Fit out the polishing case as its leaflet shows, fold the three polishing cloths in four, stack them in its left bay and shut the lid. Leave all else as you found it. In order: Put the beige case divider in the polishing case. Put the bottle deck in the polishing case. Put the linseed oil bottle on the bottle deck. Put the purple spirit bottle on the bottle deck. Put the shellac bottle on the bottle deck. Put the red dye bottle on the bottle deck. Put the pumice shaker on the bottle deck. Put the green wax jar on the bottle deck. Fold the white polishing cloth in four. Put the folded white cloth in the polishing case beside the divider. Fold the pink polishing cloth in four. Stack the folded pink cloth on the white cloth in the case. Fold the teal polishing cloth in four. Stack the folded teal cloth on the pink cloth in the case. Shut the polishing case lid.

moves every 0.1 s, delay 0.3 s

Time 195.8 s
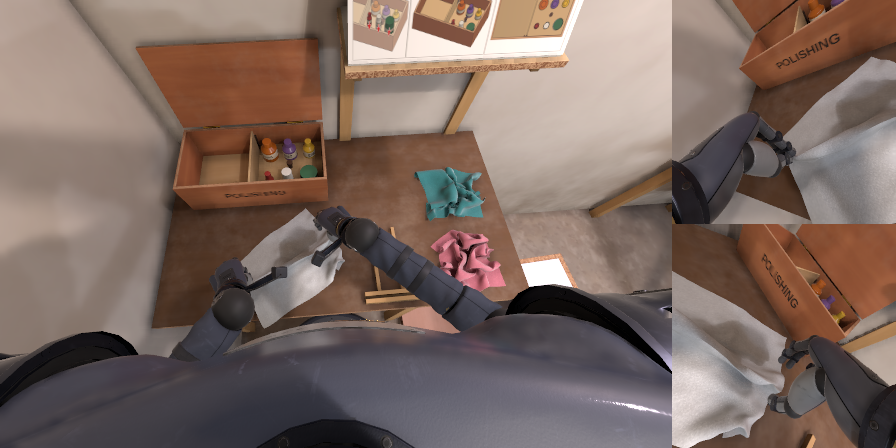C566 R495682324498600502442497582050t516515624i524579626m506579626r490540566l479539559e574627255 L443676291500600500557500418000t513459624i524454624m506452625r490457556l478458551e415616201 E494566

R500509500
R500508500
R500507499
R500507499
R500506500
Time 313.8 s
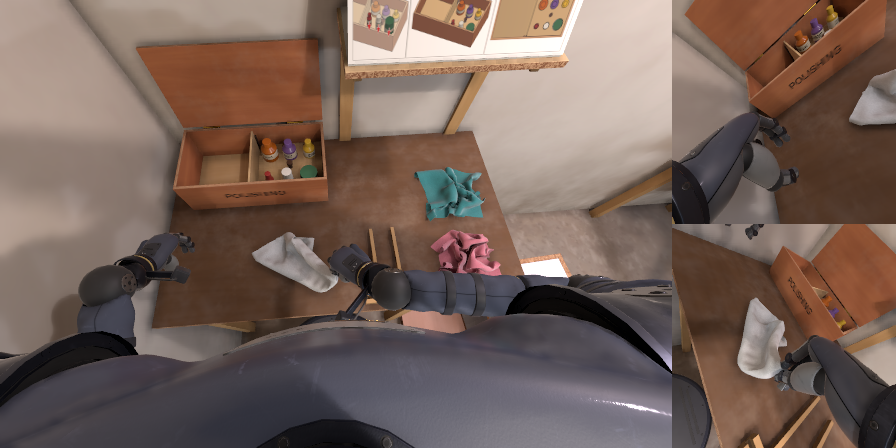C566 R502668295496600504433494574000t518548624i526554627m505539619r490542556l478541551e601612269 L409662300500600500509500400040t515481624i524425626m506425625r490460566l479461559e424618198 E494566

R492468515503499503500
R493468516503499503500
R496468517504499503500
R496469518504498504500e502490517
R497469518504498504500
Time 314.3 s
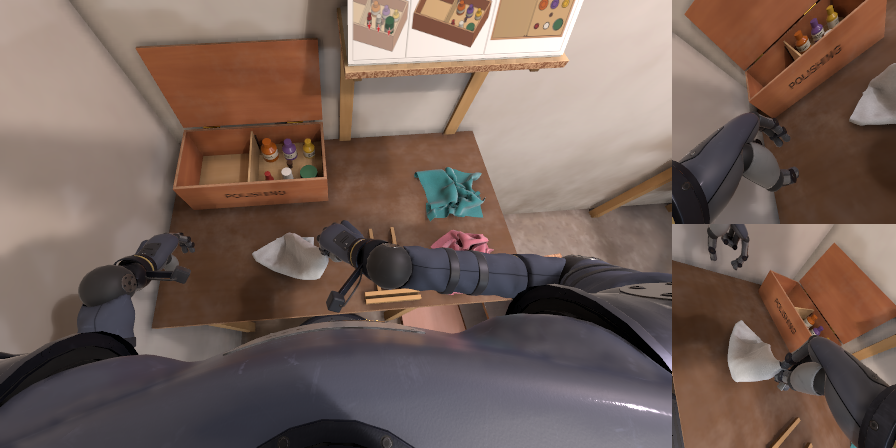C566 R497651303492599509431488572000t518548624i526554627m505539619r490542556l478541551e599611276 L409662300500600500509500400040t515481624i524425626m506425625r490460566l479461559e425618198 E494566

R497468518504499505500
R497469518504499505500
R497469518504499504500
R497469517504498504500
R497468517504498504500
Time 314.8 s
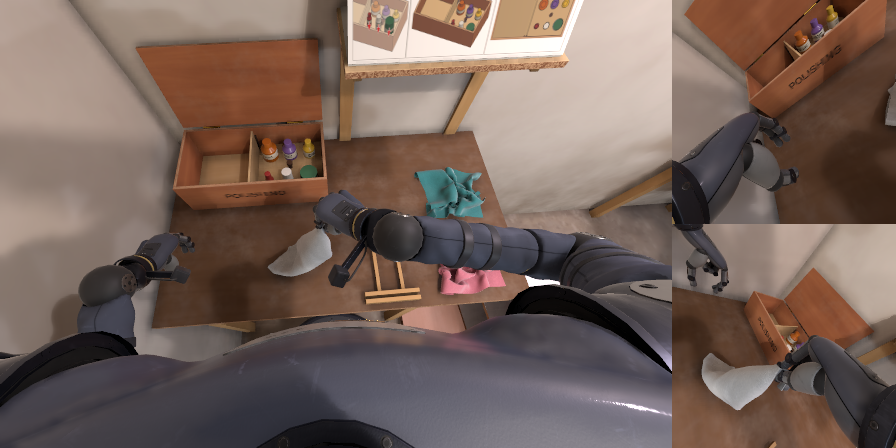C566 R495634313484597516431477568000t518548624i526554627m505539619r490542556l478541551e600606284 L409662300500600500509500400040t515481624i524425626m506425625r490460566l479461559e424618198 E494566

R498468518504499504500e502486516
R499468517504499505500e504485515
R501467515505498506500
R502467513505498506500
R504466513506498507500
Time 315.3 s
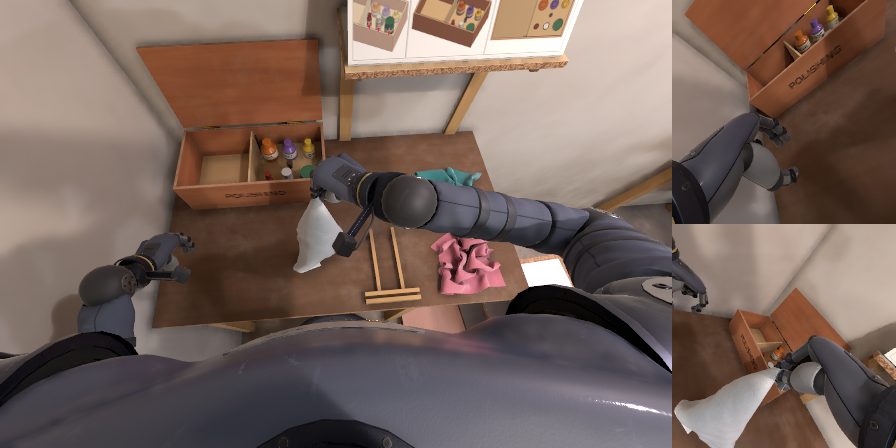C566 R494617323476594523431467564000t518548624i526554627m505539619r490542556l478541551e601599292 L409662300500600500509500400040t515481624i524425626m506425625r490460566l479461559e425618198 E494566

R505467512506498507500
R506467512506498507500
R506467512506499508500
R505470510506499507500
R504475508505499506500
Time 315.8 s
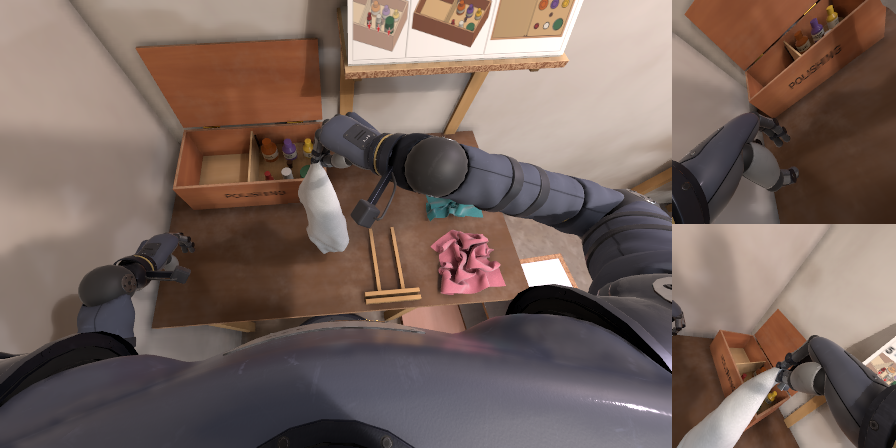C566 R495599330464588531433452557000t518548624i526554627m505539619r490542556l478541551e606592295 L409662300500600500509500400040t515481624i524425626m506425625r490460566l479461559e424618198 E494566

R503481506504499504500
R502487504503499503500
R501493503
hold
hold
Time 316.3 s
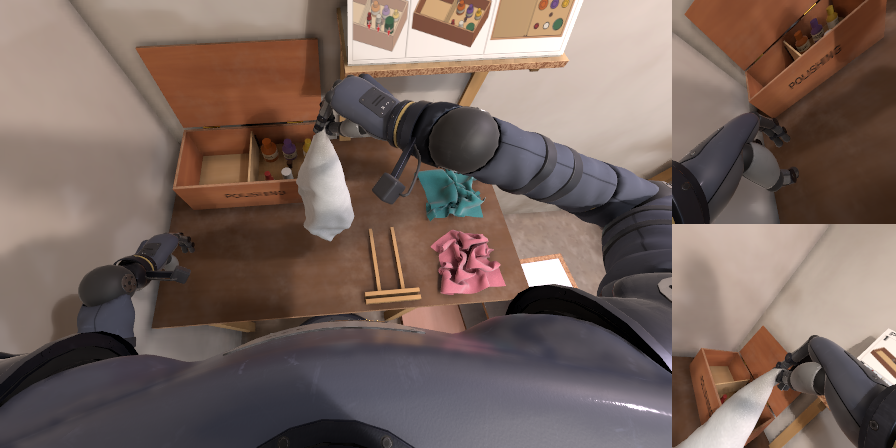C566 R497586334455581538437442552000t518548624i526554627m505539619r490542556l478541551e610587295 L409662300500600500509500400040t515481624i524425626m506425625r490460566l479461559e424618198 E494566

hold
hold
hold
hold
hold
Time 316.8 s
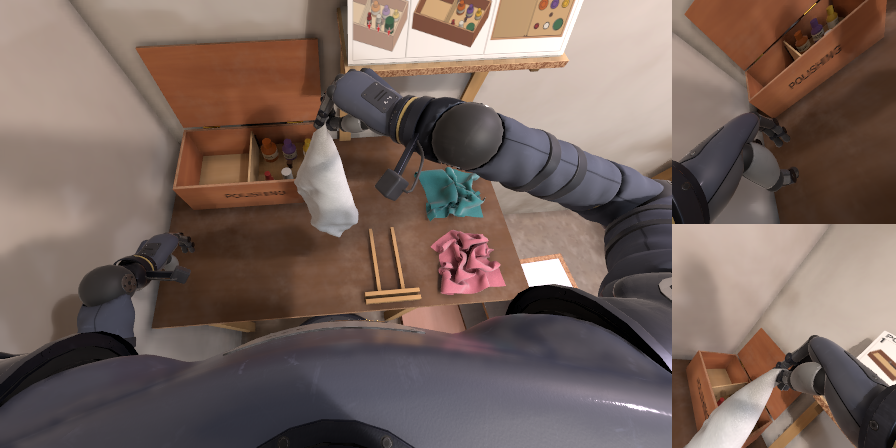C566 R497586335455581538438441551000t518548624i526554627m505539619r490542556l478541551e610587295 L409662300500600500509500400040t515481624i524425626m506425625r490460566l479461559e424618198 E494566

hold
hold
hold
hold
hold
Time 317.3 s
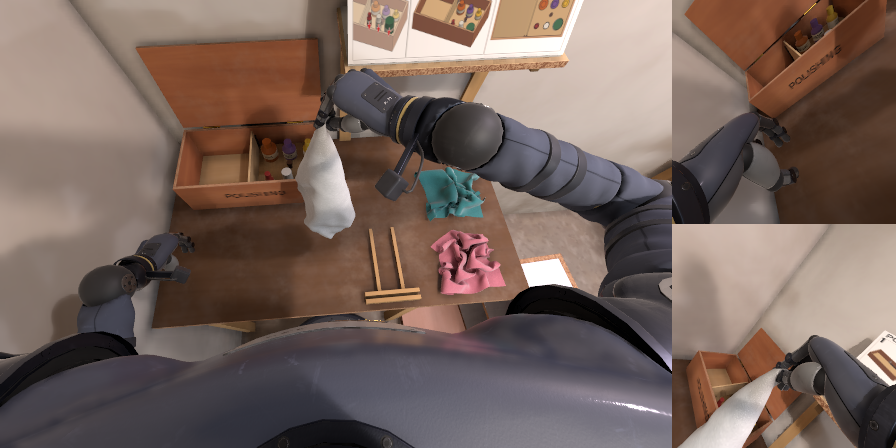C566 R497586335455581538438441552000t518548624i526554627m505539619r490542556l478541551e610587294 L409662300500600500509500400040t515481624i524425626m506425625r490460566l479461559e424618198 E494566

hold
hold
hold
hold
hold
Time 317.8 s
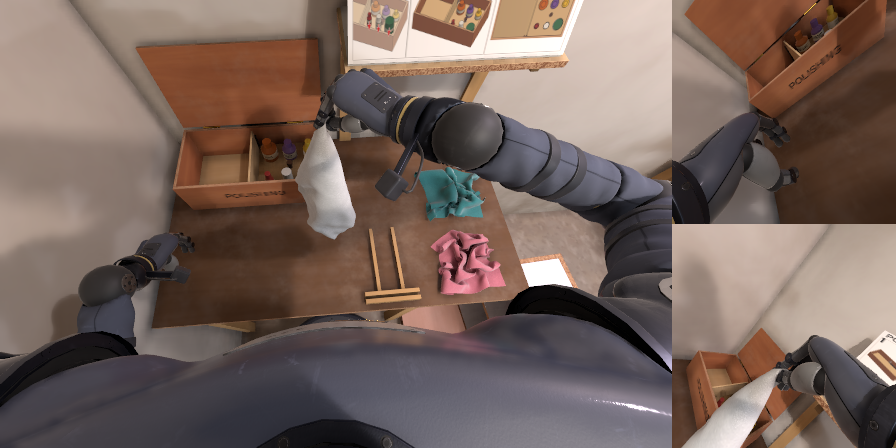C566 R497586335455581538438441552000t518548624i526554627m505539619r490542556l478541551e610587294 L409662300500600500509500400040t515481624i524425626m506425625r490460566l479461559e424618198 E494566

hold
hold
hold
hold
hold
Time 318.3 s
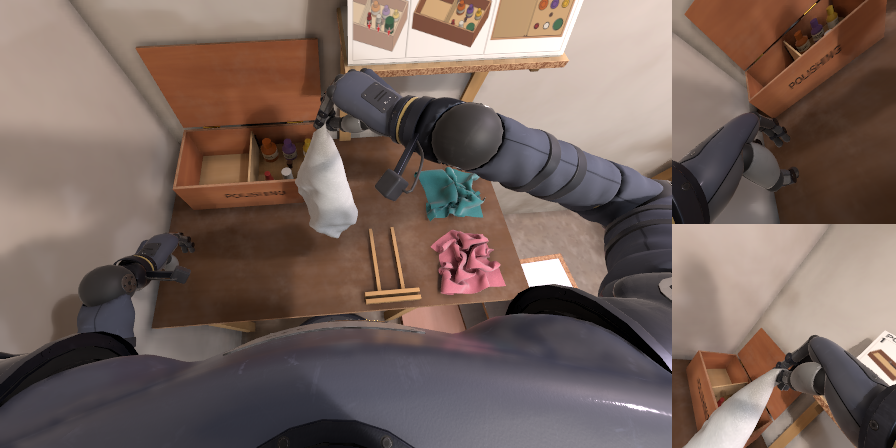C566 R497586335455581538438441552000t518548624i526554627m505539619r490542556l478541551e610587295 L409662300500600500509500400040t515481624i524425626m506425625r490460566l479461559e424618198 E494566

hold
hold
hold
hold
hold
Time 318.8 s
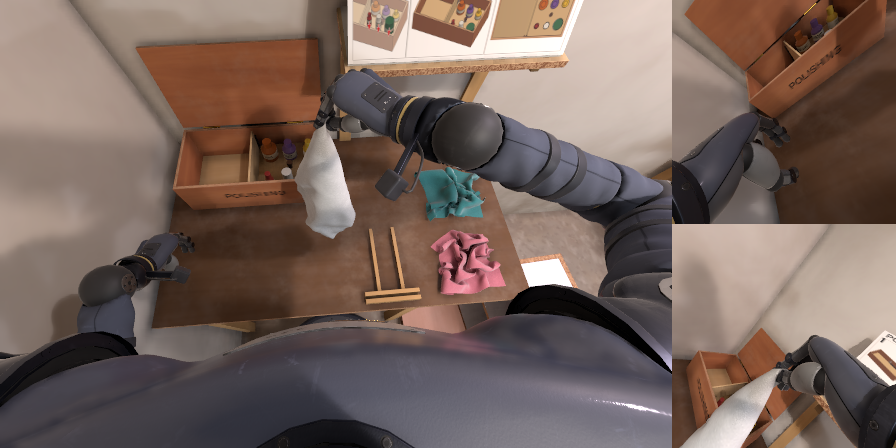C566 R497586335455581538438441552000t518548624i526554627m505539619r490542556l478541551e610587294 L409662300500600500509500400040t515481624i524425626m506425625r490460566l479461559e424618198 E494566

hold
hold
hold
hold
hold
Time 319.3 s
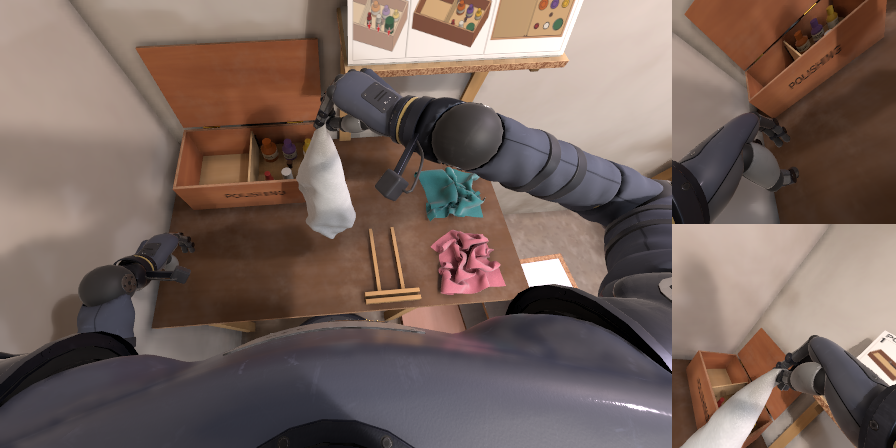C566 R497586335455581538438441552000t518548624i526554627m505539619r490542556l478541551e610587294 L409662300500600500509500400040t515481624i524425626m506425625r490460566l479461559e424618198 E494566

hold
hold
hold
hold
hold
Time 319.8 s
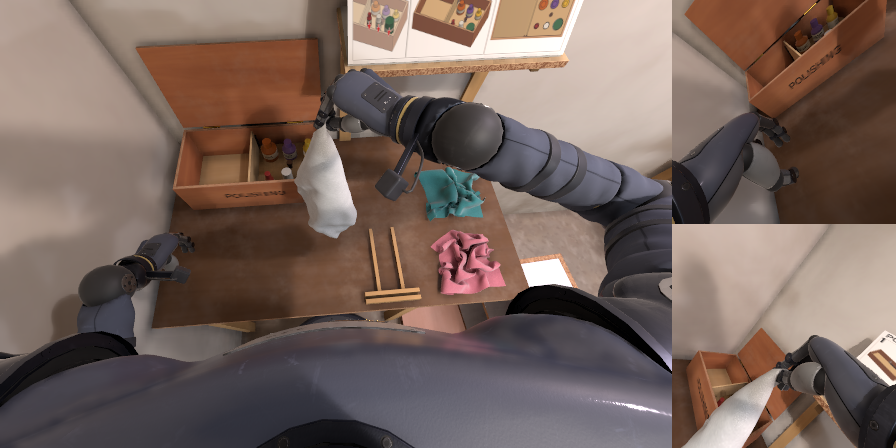C566 R497586335455581538438441552000t518548624i526554627m505539619r490542556l478541551e610587294 L409662300500600500509500400040t515481624i524425626m506425625r490460566l479461559e424618198 E494566

hold
hold
hold
hold
hold
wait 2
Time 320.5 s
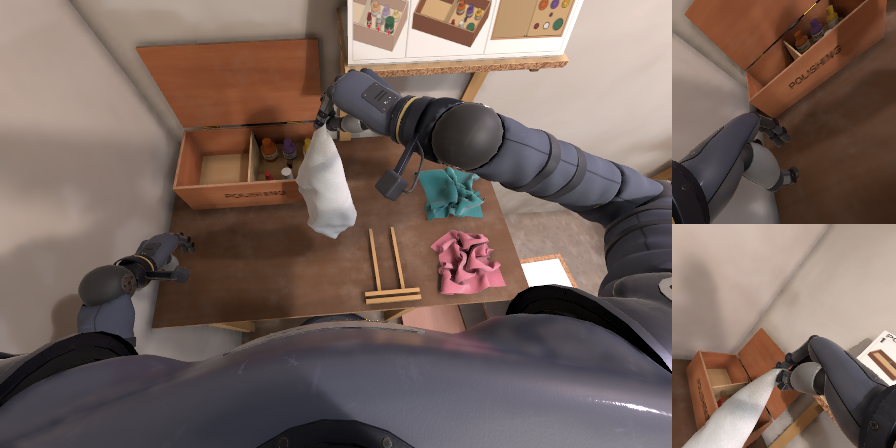C566 R497586335455581538438441552000t518548624i526554627m505539619r490542556l478541551e610587294 L409662300500600500509500400040t515481624i524425626m506425625r490460566l479461559e424618198 E494566

hold
hold
R500500498500496500500 L502497501500501498500
R500500497500492499500 L505493503500501496500
R499500496500489499500 L508489506500502493500
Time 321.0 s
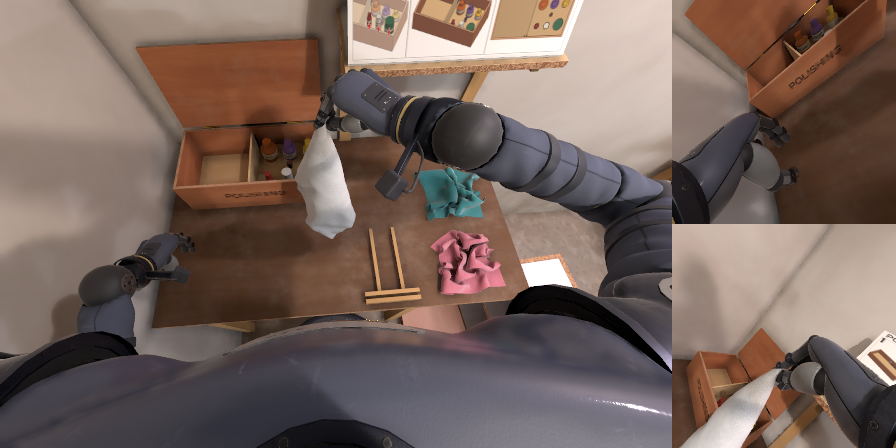C566 R497586335455581538438441552000t518548624i526554627m505539619r490542556l478541551e610587294 L409662300500600500509500400040t515481624i524425626m506425625r490460566l479461559e424618198 E494566

R498500496500486499500 L511487508500502491500
R498500495499483499500 L512486509500502490500
R499500495499483499500 L512486509499503489500
R499499495500483499500e508469507 L511486509499503489500
R498499494500483499500e506470508 L511487508500503490500
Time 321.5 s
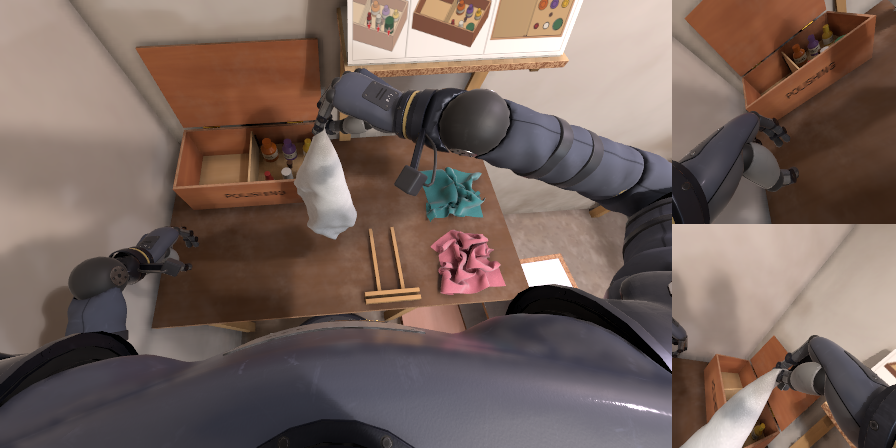C566 R496586332450582527426443536000t518549624i526554627m505539619r490542556l478541551e615578295 L414656303513599500505499400040t515481624i524425626m506425625r490460566l479461559e421618201 E494566

R498499495500484499500e503475508 L512486508500503490500
R498500495500484499500 L512486508499502490500
R498500495500484499500 L511486509500502489500
R497500494499483499500 L511487509500503489500
R497500494499483498500 L512487508499503490500
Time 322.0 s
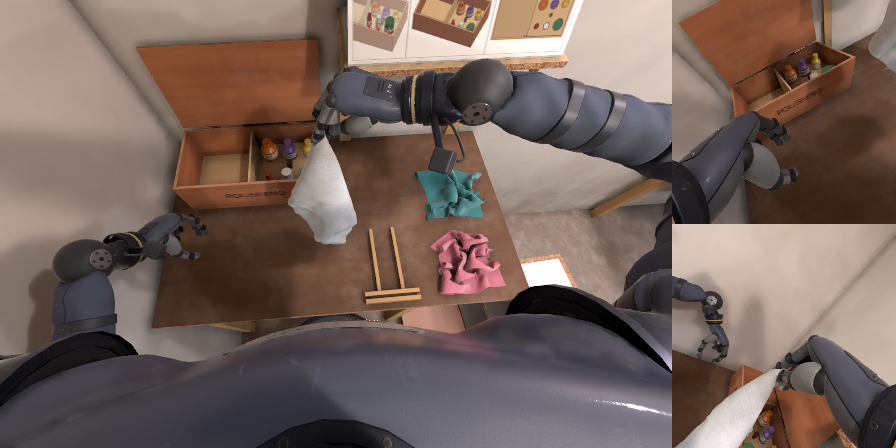C566 R495586329446583511418445513000t518549624i526554627m505539619r490542556l478541551e617565299 L421649308531595497500497400040t515481624i524425626m506425625r490460566l479461559e416620208 E494566

R497500494500483498500 L512487508500502490500
R497499494500483499500 L512487508500502490500
R497499494500483499500 L512486509500503490500
R497499494500483499500e484504513 L512486508499503490500
R497500494500484499500 L512487508499503489500
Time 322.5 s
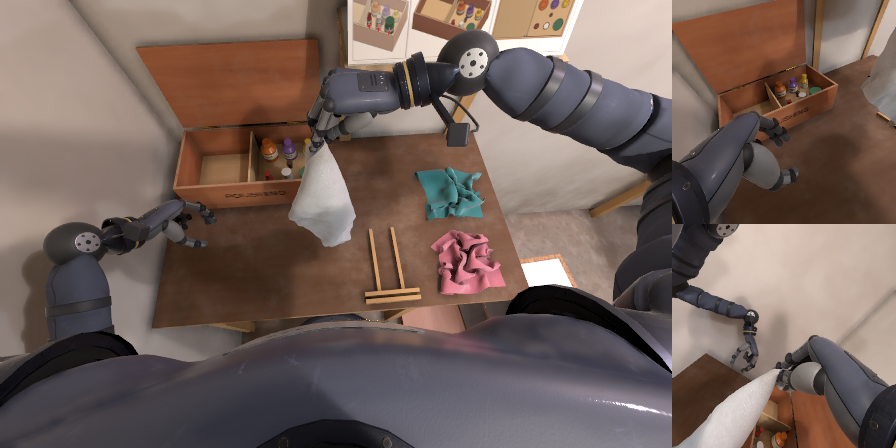C566 R494586325447585494416447487000t518549624i526554627m505539619r490542556l478541551e611570304 L428641312549587495495498400040t515481624i524425626m506425625r490460566l479461559e414621215 E494566

R497500495500484499500 L512487509500503489500
R497500494500483498500 L512487509500502490500
R496499494500483498500 L512487508500502490500
R496499495500484498500 L512487508500503490500e506504515
R497500495500486499500 L511489507500502491500
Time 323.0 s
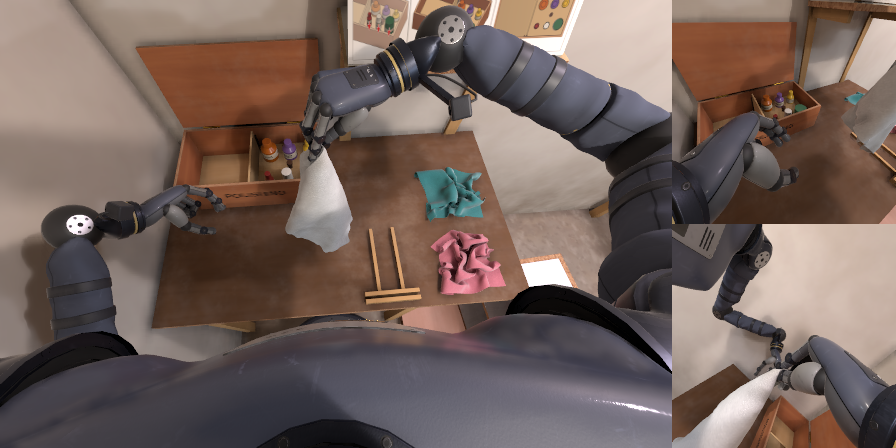C566 R492586322453586479423448462000t518549624i526554627m505539619r490542556l478541551e602572311 L435634317564576492489498401040t515481624i524425626m506425625r490460566l479461559e414623223 E494566

R498500496500488499500 L509491506499502492500
R498500496500491499500 L507493505499502494500
R499500497500493499500 L505494504500501496500
hold
hold
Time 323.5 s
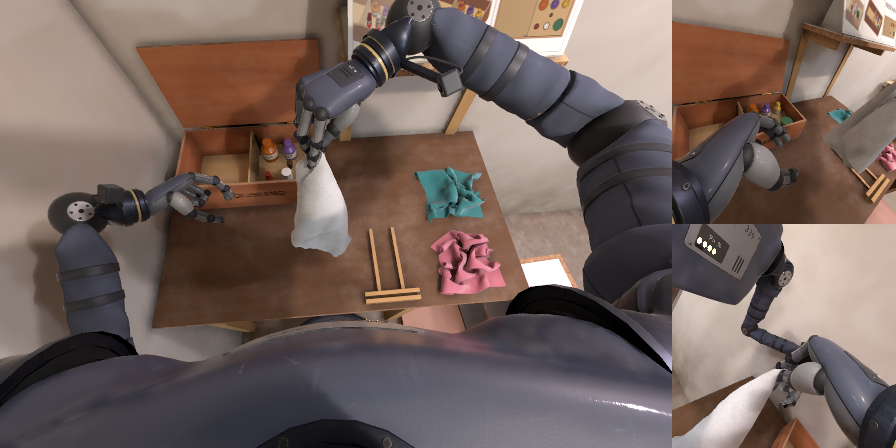C566 R491586319461587469433450445000t518549624i526554627m505539619r490542556l478541551e592573316 L441628320575566488485499401040t515481624i524425626m506425625r490460566l479461559e416624229 E494566

hold
hold
hold
hold
hold
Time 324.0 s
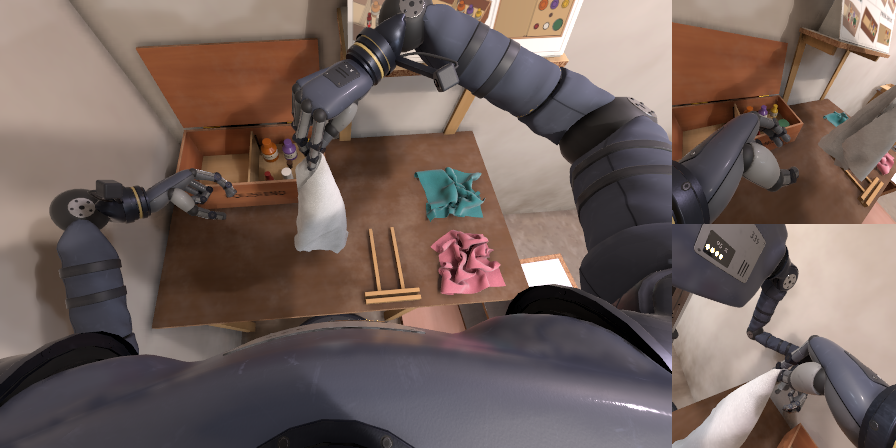C566 R491586318462587467435450443000t518549624i526554627m505539619r490542556l478541551e591573317 L442627321576564488485500401040t515481624i524425626m506425625r490460566l479461559e416624230 E494566

hold
hold
hold
hold
hold
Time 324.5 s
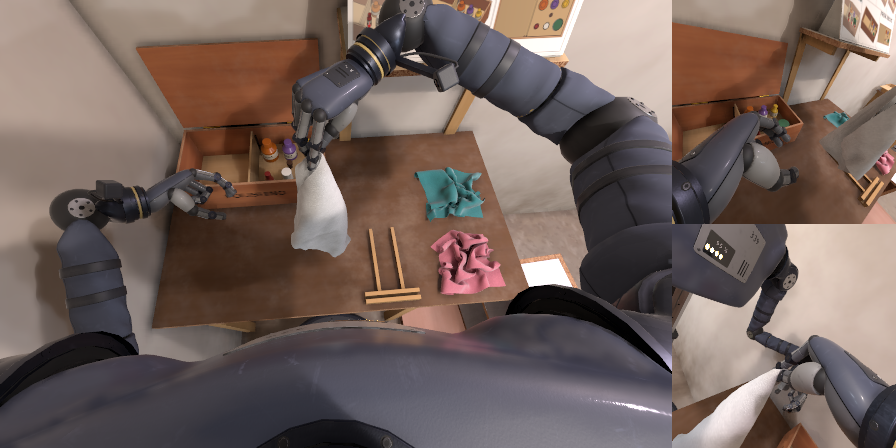C566 R491586318462587467435450443000t518549624i526554627m505539619r490542556l478541551e591573317 L442627321576564488485500401040t515481624i524425626m506425625r490460566l479461559e416624230 E494566

hold
hold
hold
hold
hold
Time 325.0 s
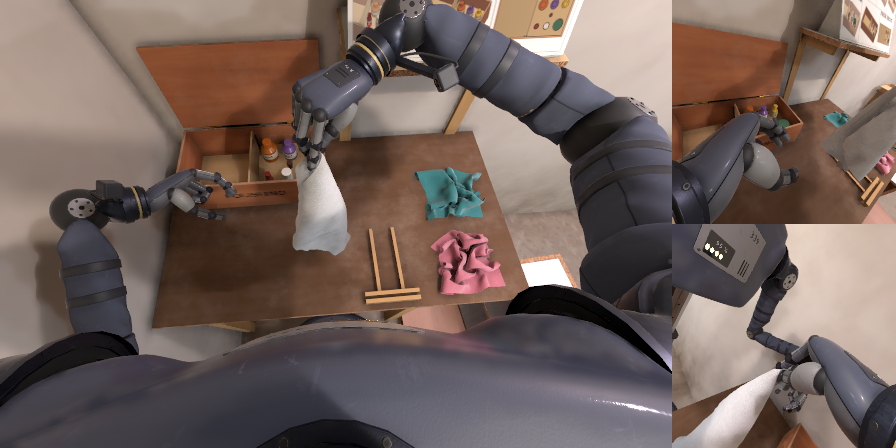C566 R491586318462587467435450443000t518549624i526554627m505539619r490542556l478541551e591573317 L442627321576564488485500401040t515481624i524425626m506425625r490460566l479461559e416624230 E494566

hold
hold
hold
hold
hold
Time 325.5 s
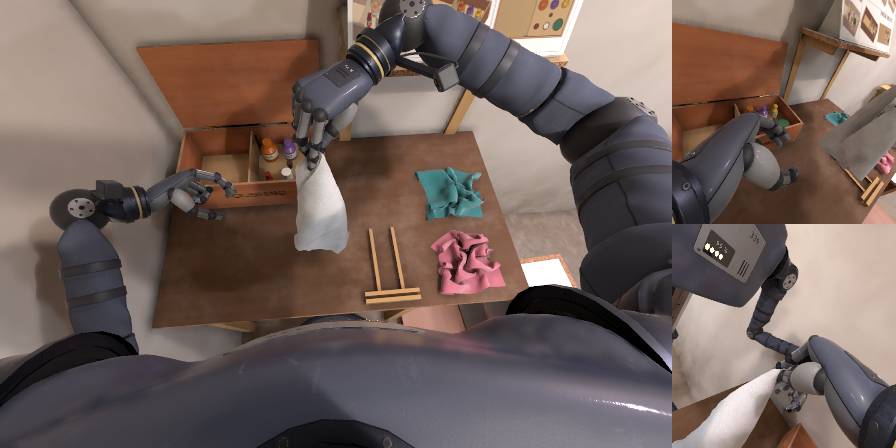C566 R491586318462587467435450443000t518549624i526554627m505539619r490542556l478541551e591573317 L442627321576564488485500401040t515481624i524425626m506425625r490460566l479461559e416624230 E494566

hold
hold
hold
hold
hold
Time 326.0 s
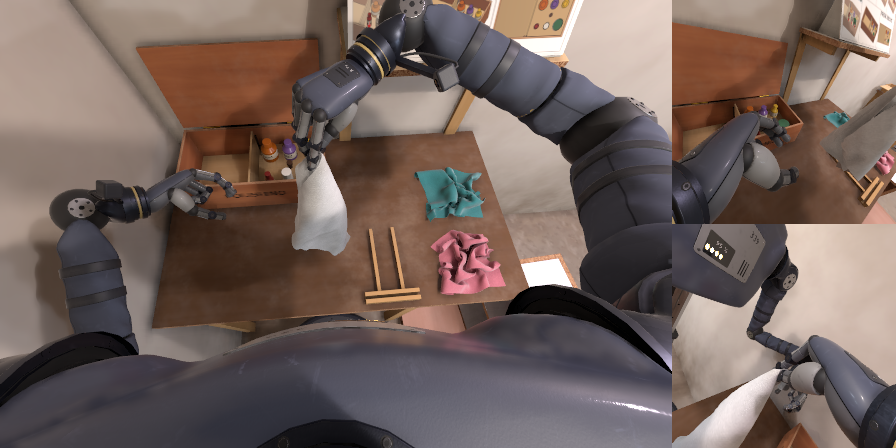C566 R491586318462587467435450443000t518549624i526554627m505539619r490542556l478541551e591573317 L442627321576564488485500401040t515481624i524425626m506425625r490460566l479461559e416624230 E494566

hold
hold
hold
hold
hold
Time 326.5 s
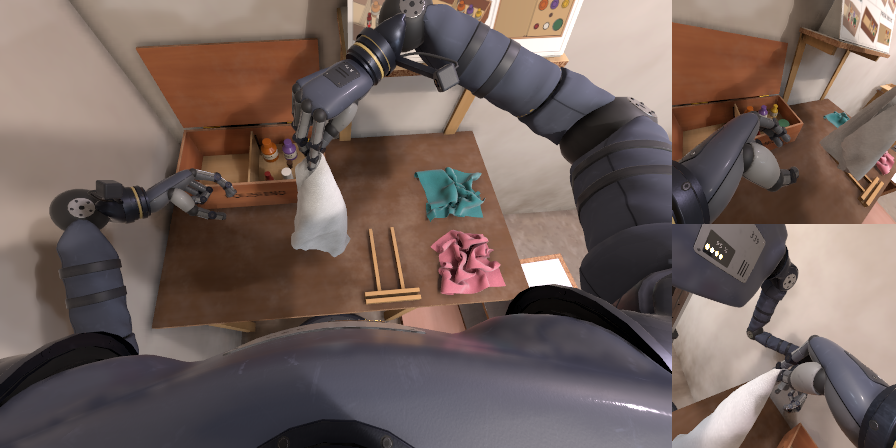C566 R491586318462587467435450443000t518549624i526554627m505539619r490542556l478541551e591573317 L442627321576564488485500401040t515481624i524425626m506425625r490460566l479461559e416624230 E494566

hold
hold
hold
hold
hold
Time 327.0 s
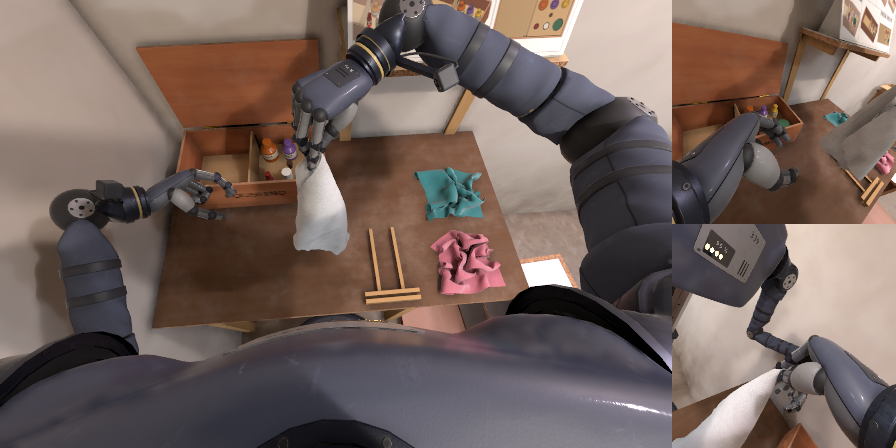C566 R491586318462587467435450443000t518549624i526554627m505539619r490542556l478541551e591573317 L442627321576564488485500401040t515481624i524425626m506425625r490460566l479461559e416624230 E494566

hold
hold
hold
hold
hold
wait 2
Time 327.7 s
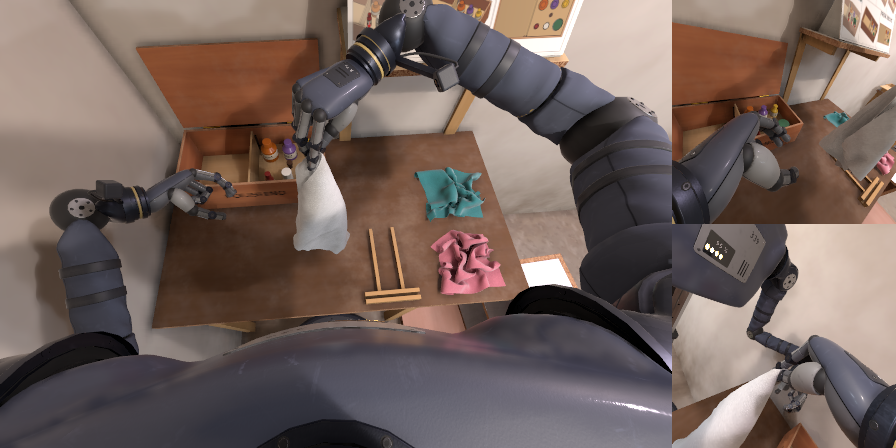C566 R491586318462587467435450443000t518549624i526554627m505539619r490542556l478541551e591573317 L442627321576564488485500401040t515481624i524425626m506425625r490460566l479461559e416624230 E494566

hold
hold
hold
hold
hold
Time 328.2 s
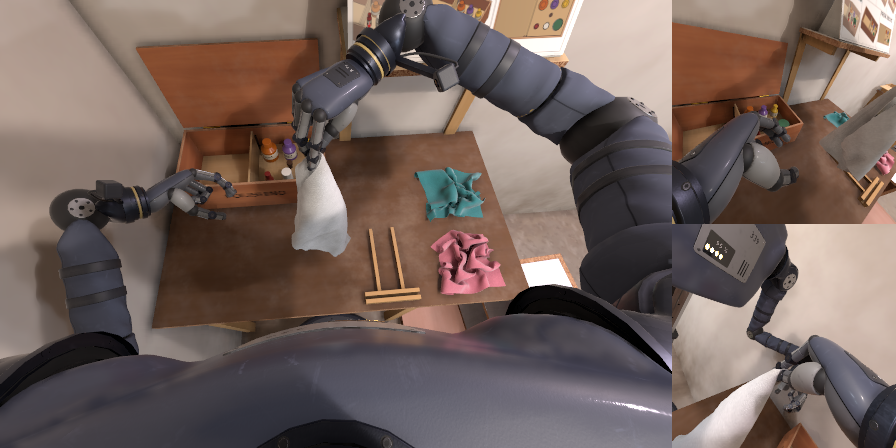C566 R491586318462587467435450443000t518549624i526554627m505539619r490542556l478541551e591573317 L442627321576564488485500401040t515481624i524425626m506425625r490460566l479461559e416624230 E494566

hold
hold
hold
hold
hold
hold
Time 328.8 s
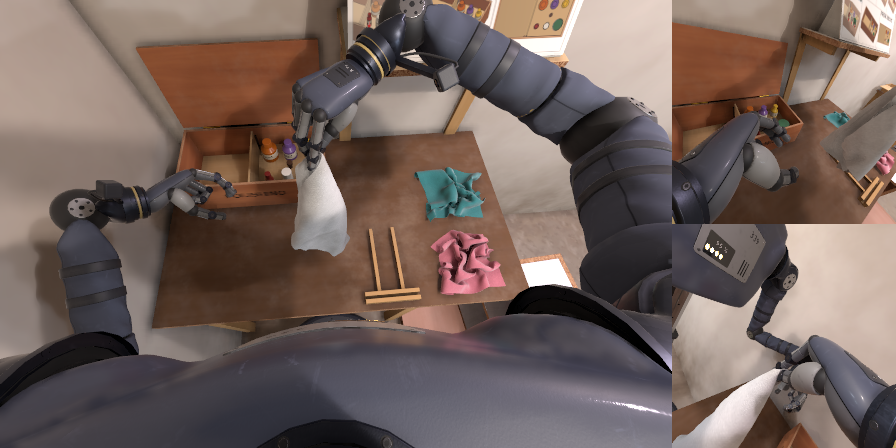C566 R491586318462587467435450443000t518549624i526554627m505539619r490542556l478541551e591573317 L442627321576564488485500401040t515481624i524425626m506425625r490460566l479461559e416624230 E494566

hold
hold
hold
hold
R499500500
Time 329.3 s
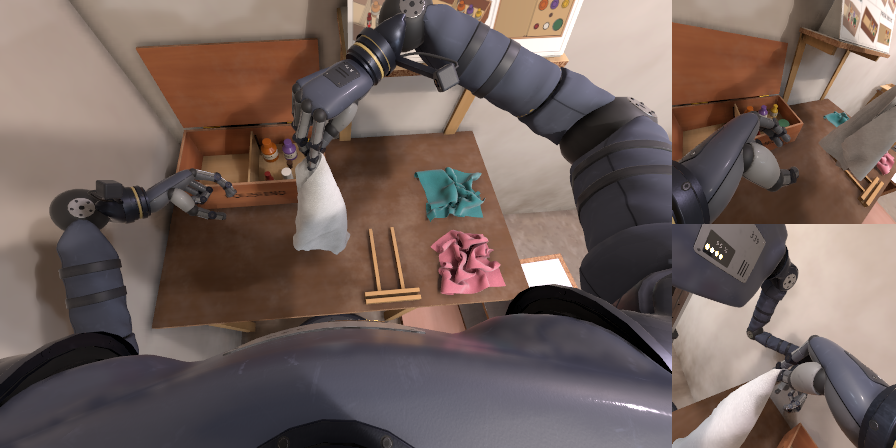C566 R491586318462587467435450443000t518549624i526554627m505539619r490542556l478541551e591573317 L442627321576564488485500401040t515481624i524425626m506425625r490460566l479461559e416624230 E494566

R495500499 L497503498500499502500
R489500499 L492506496500498505500
R483500499e487497507 L487510493501498509500
R478499498 L484513491501497511500
R476499498 L483515491500496512500
R476500498500501500500 L483515491500496513500
R477500498 L484515491501497513500
